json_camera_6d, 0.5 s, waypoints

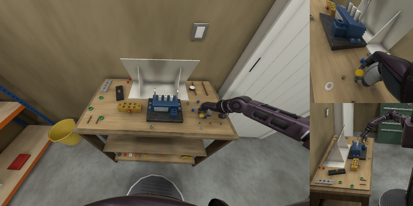R 268 71 593, -13 71 69, -51 -65 57, 10, tips 12 23 104, 13 53 105, 5 38 53, -8 34 48, -18 34 44. Base. Head 6 49. Camera 539, 0 -66 -75
{"arm": {"position": [0.268, 0.071, 0.593], "rotation": [-0.849, 0.280, -0.448, -0.512, -0.645, 0.567], "gripper": 0.010, "thumb": [0.012, 0.023, 0.104], "index": [0.013, 0.053, 0.105], "middle": [0.005, 0.038, 0.053], "ring": [-0.008, 0.034, 0.048], "little": [-0.018, 0.034, 0.044]}, "base": [0.000, 0.000, 0.000], "head": [0.106, 0.854]}

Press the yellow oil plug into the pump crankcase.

{"arm": {"position": [0.268, 0.070, 0.593], "rotation": [-0.755, 0.023, -0.655, -0.511, -0.646, 0.567], "gripper": 0.000, "thumb": [0.014, 0.032, 0.102], "index": [0.014, 0.044, 0.102], "middle": [0.005, 0.038, 0.052], "ring": [-0.008, 0.035, 0.048], "little": [-0.018, 0.034, 0.044]}, "base": [0.000, 0.000, 0.000], "head": [0.106, 0.854]}
